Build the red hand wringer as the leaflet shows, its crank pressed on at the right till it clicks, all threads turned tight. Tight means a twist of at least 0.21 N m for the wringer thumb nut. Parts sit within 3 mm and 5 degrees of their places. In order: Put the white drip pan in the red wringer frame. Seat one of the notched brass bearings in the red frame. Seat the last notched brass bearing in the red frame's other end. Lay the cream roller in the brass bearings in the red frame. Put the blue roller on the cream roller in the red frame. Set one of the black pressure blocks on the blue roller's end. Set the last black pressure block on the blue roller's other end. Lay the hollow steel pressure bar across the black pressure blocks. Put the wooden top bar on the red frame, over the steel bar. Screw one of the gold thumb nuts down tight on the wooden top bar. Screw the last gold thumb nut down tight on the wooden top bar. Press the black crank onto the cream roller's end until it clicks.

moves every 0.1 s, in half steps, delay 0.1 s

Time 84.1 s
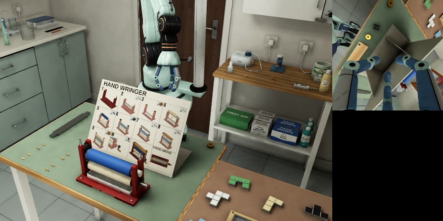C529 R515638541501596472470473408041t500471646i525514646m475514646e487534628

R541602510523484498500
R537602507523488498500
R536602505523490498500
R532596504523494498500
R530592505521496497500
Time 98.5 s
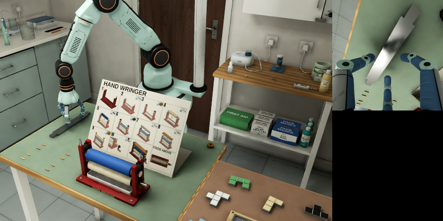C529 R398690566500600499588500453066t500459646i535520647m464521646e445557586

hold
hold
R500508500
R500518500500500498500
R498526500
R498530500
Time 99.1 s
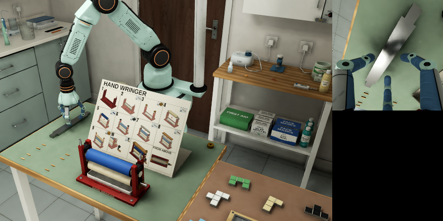C529 R398692566500600499588500453066t500459646i535520647m464521646e444558586

R500526500
R500518500
R500510500
hold
Rt500506500i495497500m505497500
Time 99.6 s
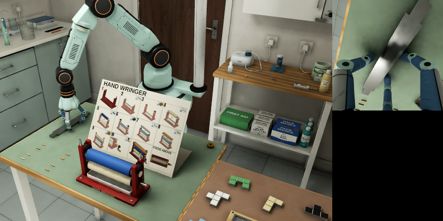C529 R398697566501600499588499453066t500459646i536520647m464521646e441561584

Rt500512500i490494500m510494500
hold
Rt500510500i489494500m509495500
Rt500499500i495497500m504498500
R500504498t500499500i500500499m504497500
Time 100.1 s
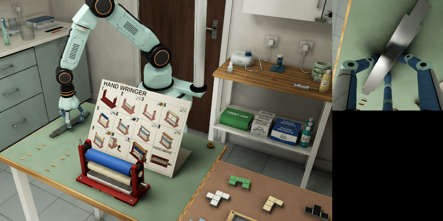C529 R398697566500600500588500453049t500468647i529517647m473517647e441561584

Rt500504499i496498499m502498499
Rt500509498i492496498m505496498
Rt500512497i488493496m510493496
Rt500512496m511492495
R500502498t500512497i493493497m509492497
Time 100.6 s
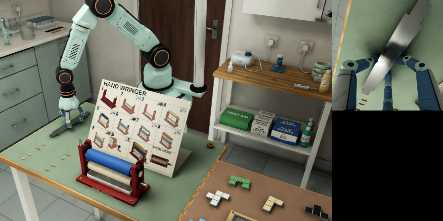C529 R398697566500600500588500453042t500468647i523516645m477515646e441561584

R500490498i497493499m505493498
R500478500
R500472500i494494497m506494497
R502470500
R500478500
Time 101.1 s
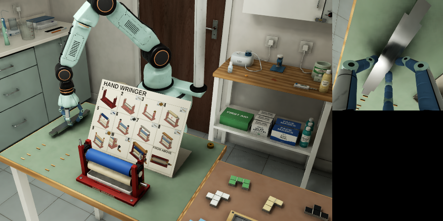C529 R398693566500600499588499453040t500468647i521515645m480516645e443559585

R500486500
hold
Ri496493498m504492498
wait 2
R504488493501494502500
R511476480502486507500
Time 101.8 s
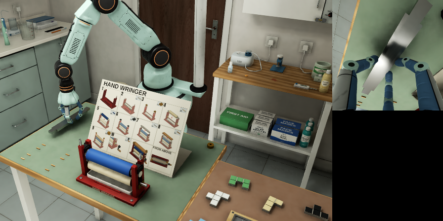C529 R398691566500600499588499453039t500468647i520515645m480515645e444557586

R522460460501474513500
R535448445501462519500
R541440434501456519500
R544436424501452519500i497493498
R546438423502450517500
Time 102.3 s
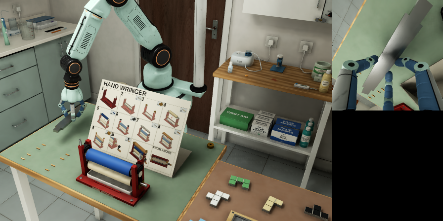C529 R405679554487599499597512479039t500468647i520515645m480515645e458550584

R546438423502450517500
R546442423500450515500
R547444421499450512500
R547448419498452510500
R548450417496454509500i498492498m503492497
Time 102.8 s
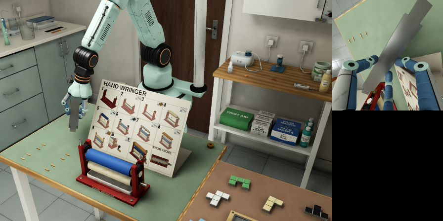C529 R417663532474596491593527525039t500468647i520515645m480515645e473543586

R550456418497456505500
R553460414498458501500
R553470414500462500500i496494498m504494498
R555476411503464497500
R559482412506468493500
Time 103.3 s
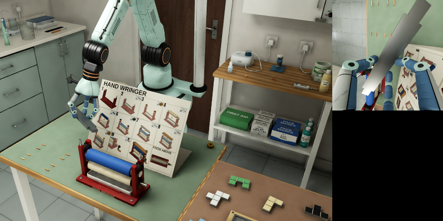C529 R432651508476595480574532560039t500468647i520515645m480515645e479542584

R561488412509472490500
R563494413511476488500
R565498415514478487500
R566500418516480487500
R562504425516482487500
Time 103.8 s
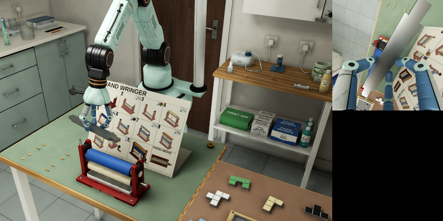C529 R449649485489598485558519580039t500468647i520515645m480516645e480550568

R550506440513486489500
R538504456511490490500
R526502471508494494500
R517504482505496497500
R509502488
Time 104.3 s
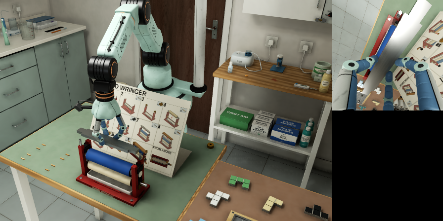C529 R462650470499600497548503588039t500468647i520515645m480516645e481563553

R506502493500498498500
hold
R500500500500500500500
hold
R500498500
R500500500
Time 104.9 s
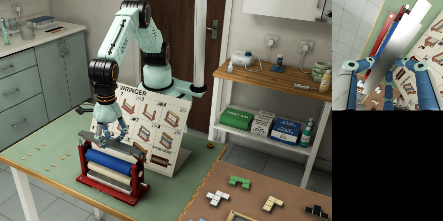C529 R464651468500600498547501588039t500468647i520515645m480516645e481565551

R500510500500500502500
R501524502500502502500
R501532502500502502500
R500534500
R500528500
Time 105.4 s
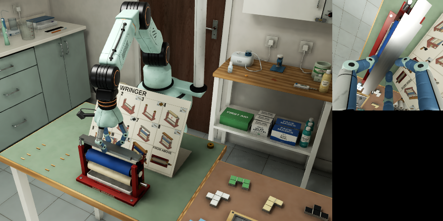C529 R464657468499600498548502588039t500468647i520515645m480516645e481566550

R500520500
R500516500
R500514500
R500508500m503492498
hold
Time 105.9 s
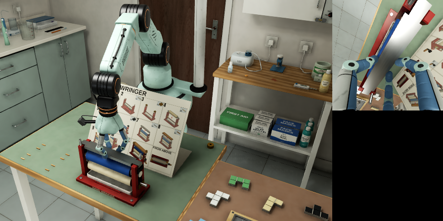C529 R464662468499600498548502588039t500468647i520515645m480516645e481568548

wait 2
Rt500506498i498497499m502496499
Rt500501500i500500501m501500500
Rt500498500i502501500m498501500
R500500502t500496500i504502500m496502500
R500500502t500492499i510504500m490504500
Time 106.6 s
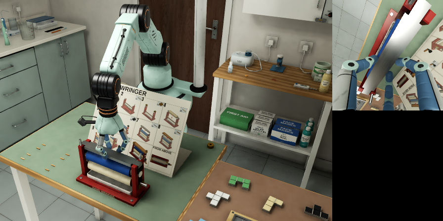C529 R464663468499600498548502588041t500467648i521516646m480516645e481568548

Ri511503501m489503501
Rt500498499
Rm495500501
R500494500t500502500
R500484500
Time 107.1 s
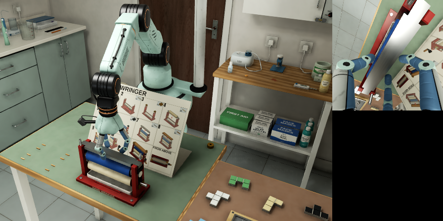C529 R464662468499600498548502588060t500460646i532520646m469519646e481568548

R500468498m499500500
R500454498i501499500
R500454500
R500466500
R500482500
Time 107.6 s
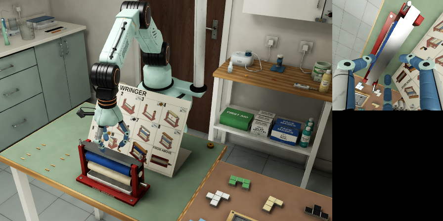C529 R464653468499600498548503588060t500462647i533519646m467519646e481565550

hold
hold
hold
B497499500
B486494500
B472489500
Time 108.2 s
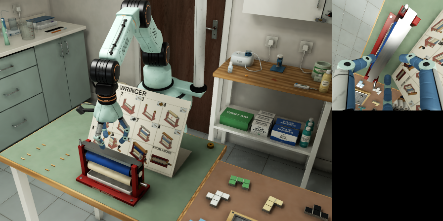C529 R464651468499600498548502588060t500462647i533519646m467519646e481564551

B460484500
B451480500
B447478500
B448479500
B455482500
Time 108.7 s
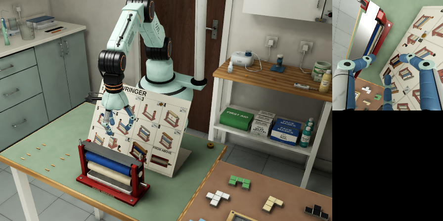C529 R466651492499600498548502588060t500462647i533519646m467519646e484565575

B466486500
B479491499
B492497499
hold
R500504494
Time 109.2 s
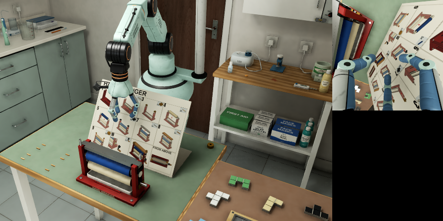C529 R468651511499600498548503588060t500462647i533519646m467519646e486564593

hold
hold
hold
hold
R500498500t500499500i502501500m499501500
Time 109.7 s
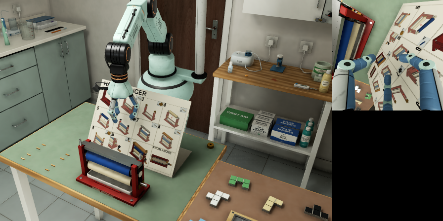C529 R468651509499600498548502588060t500462647i533519646m467519646e486565592

R500488502496500499500t500487500i512507500m488507500
R499472506492500500500t500484500i514508500m486508500
R499446518486500505500i512507500
R500426533482498508500i506504500
R500414548477496509500
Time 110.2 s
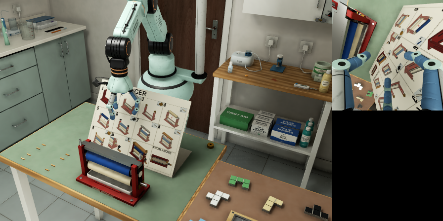C529 R468645511498600492548508587088t500447647i545526646m455526647e487559598

R504416559477494511500
R510422568479494511500
R515432578481492512500
R521452588483492510500
R528476594487492509500
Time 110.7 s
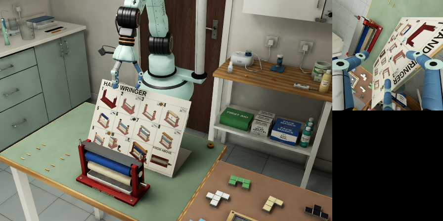C529 R469623527489595470541532586092t500446647i547527646m453527646e493540628

R532502593492494506500
R537524592495496503500
R534544587499500498500
R529558580501502494500
R524572570504506493500
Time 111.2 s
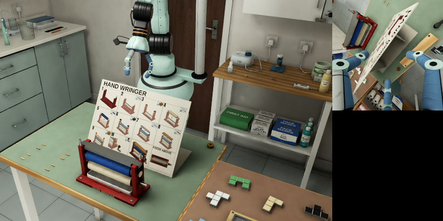C529 R478625552486591462536541584092t500446647i547527646m453527646e498533655

R517580562506508491500
R510586552510508492500
R501592544513510491500
R496598534515508489500
R492598525518506492500
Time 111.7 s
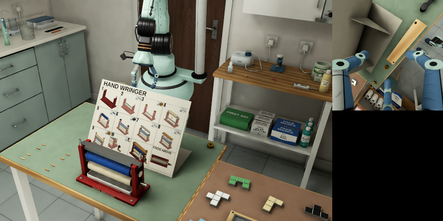C529 R482648569491594468545532583092t500446647i547527646m453527646e498534654

R490600516522504493500
R487600509523502491500
R489596503522500493500
R491586502522500495500
R494568499517500496500
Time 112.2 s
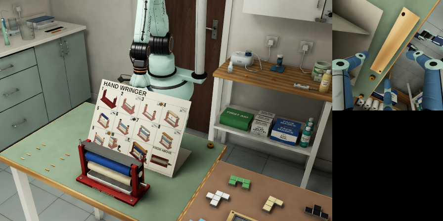C529 R479676573497599488549512586092t500446647i547527646m453527646e491540626

R496550499511500497500
R498534500507500498500
R498522500504500499500
R500514500
R500508500
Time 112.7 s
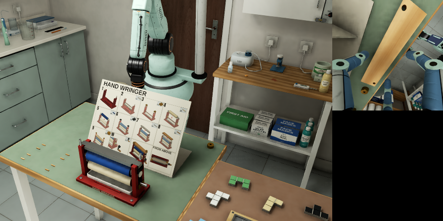C529 R478689573500600499549501587092t500446647i547527646m453527646e487548611

R500504500500500500500
hold
hold
hold
R500508500
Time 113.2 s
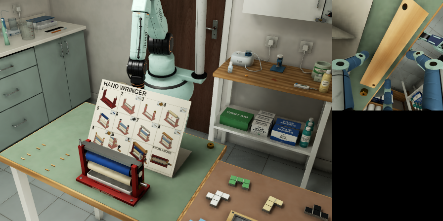C529 R478690573500600499549500587092t500446647i547527646m453527646e487549610

R500518502
R500526502500498498500
R500530500
R498526500500500500500
R500518500
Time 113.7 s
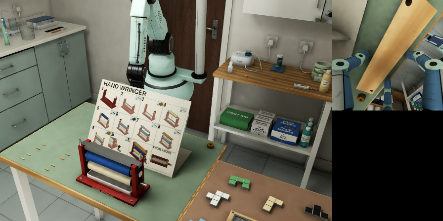C529 R478696573501600500548500587092t500446647i547527646m453527646e485553606

hold
R500502500
Rt500512500i489494500m511494500
hold
Rt500512500m511494500
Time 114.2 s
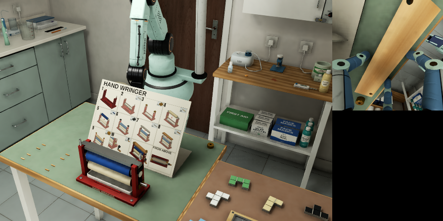C529 R478697574500600500549500587084t500450647i544526646m457525646e485554604

Rt500500499i499499500m501499500
Rt500503499i496497499m503497499
Rt500507499i491494499m507494499
R500496498t500508499m508494499
R500484498t500512499i489493499m510493499
R500474500t500513498i492493499m508492498
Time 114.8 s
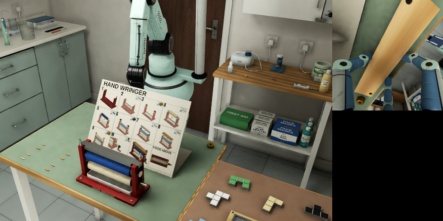C529 R478697573501600500549500587070t500454646i536522646m465522646e485554604

R501472502t500514498i494493499
R500476500t500512498i496492499m505491498
R500484500
R500492500
Ri497491499m503490499
